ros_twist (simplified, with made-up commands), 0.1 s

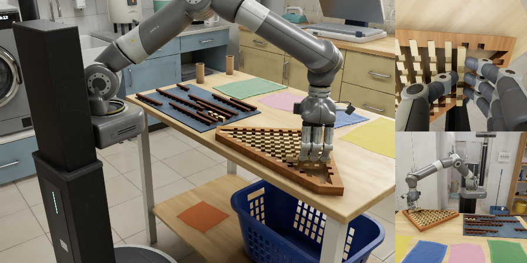R 376 -582 73, -7 -4 -100, -80 -60 9, 8, tips 0 -17 175, 30 14 178, 0 14 178, -30 15 177. Base. Camera -572 -1050 612, 65 64 -42, 70 -72 -2

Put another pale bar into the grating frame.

twist: {linear: {x: -0.010, y: -0.011, z: -0.020}, angular: {x: 0.00, y: 0.00, z: 0.00}}
gripper: {position: 0.000}
thumb: {thumb_x: 0.000, thumb_y: 0.000, thumb_z: 0.000}
index: {index_x: 0.000, index_y: 0.000, index_z: 0.000}
middle: {middle_x: 0.000, middle_y: 0.000, middle_z: 0.000}
ring: {ring_x: 0.000, ring_y: 0.000, ring_z: 0.000}
cmd_vel: {linear: {x: 0.000, y: 0.000}, angular: {z: 0.00}}
